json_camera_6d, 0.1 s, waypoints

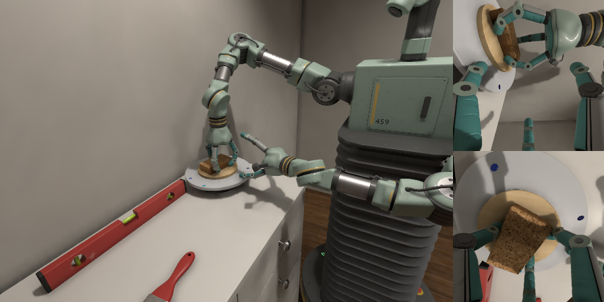R -20 49 874, 6 91 41, 66 27 -70, 66, tips 0 -53 146, 29 18 145, -29 19 146. L 91 11 828, -57 -21 79, -40 -77 -49, 142, tips 0 82 147, 71 -39 147, -71 -41 147. Camera 471, -8 -91 -40
{"right": {"position": [-0.020, 0.049, 0.874], "rotation": [0.749, -0.310, 0.585, 0.660, 0.273, -0.700], "gripper": 0.066, "thumb": [0.000, -0.053, 0.146], "index": [0.029, 0.018, 0.145], "middle": [-0.029, 0.019, 0.146]}, "left": {"position": [0.091, 0.011, 0.828], "rotation": [-0.715, 0.601, -0.358, -0.401, -0.772, -0.494], "gripper": 0.142, "thumb": [0.000, 0.082, 0.147], "index": [0.071, -0.039, 0.147], "middle": [-0.071, -0.041, 0.147]}}

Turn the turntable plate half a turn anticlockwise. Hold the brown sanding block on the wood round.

{"right": {"position": [-0.020, 0.050, 0.875], "rotation": [0.751, -0.311, 0.582, 0.657, 0.271, -0.704], "gripper": 0.050, "thumb": [0.000, -0.033, 0.144], "index": [0.025, 0.005, 0.142], "middle": [-0.029, 0.007, 0.144]}, "left": {"position": [0.113, -0.010, 0.873], "rotation": [-0.714, 0.608, -0.347, -0.411, -0.765, -0.495], "gripper": 0.142, "thumb": [0.000, 0.082, 0.147], "index": [0.074, -0.048, 0.144], "middle": [-0.071, -0.041, 0.147]}}
